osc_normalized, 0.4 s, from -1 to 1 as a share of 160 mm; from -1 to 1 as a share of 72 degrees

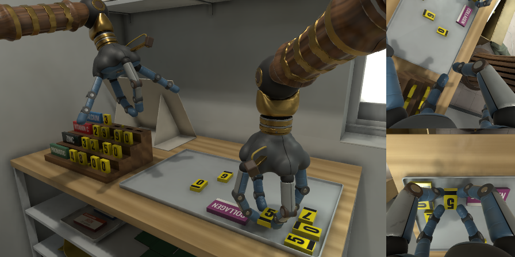R 489 -369 43, 1 0 -100, 87 48 1, 41, tips 0 -31 177, 31 0 177, 2 31 177, -31 -1 177. L 596 -4 225, -13 -46 -88, -50 -74 45, 20, tips 0 19 178, 146 0 158, 0 -20 179, -143 0 161. Base. Camera -33 -386 377, 91 32 -28, 32 -95 -2

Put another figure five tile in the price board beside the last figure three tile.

[0.083, 0.365, 0.317, 0.155, -0.081, 0.294, 0.72, 0.000, 0.000, 0.000, 0.000, 0.000, 0.000, -0.006, 0.000, 0.000, 0.000, 0.000, 0.000, -0.141, -0.191, 0.007, -0.020, 0.212, 0.111, 0.79, 0.000, 0.000, 0.000, 0.000, 0.000, 0.000, 0.000, 0.000, 0.000, -0.004, 0.000, -0.006, 0.000, 0.000, 0.000]
